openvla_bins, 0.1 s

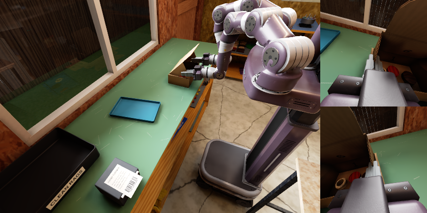R 243 -340 1159, -85 -14 51, 49 -58 65, 2. L 151 -215 1025, -89 -8 46, 39 -66 64, 6. Base. Camera 648, -4 -73 -68

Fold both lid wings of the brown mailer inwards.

127 128 129 129 127 127 9 127 128 128 127 128 129 14 128 128 128
